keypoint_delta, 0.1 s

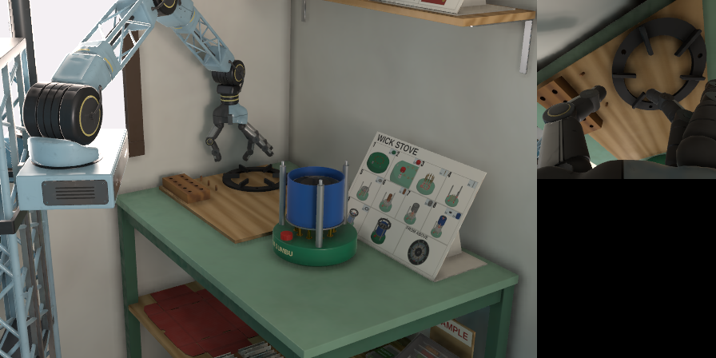R -116 813 2449, 3 100 -1, 100 -3 4, 68, tips 0 -47 176, 30 124 157, 0 44 178, -30 124 157. Base. Camera 1717, 0 34 94, 100 -1 0

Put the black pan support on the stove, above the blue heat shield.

R497517505496501503505501503t500499500m500501500r500500500 B500500500
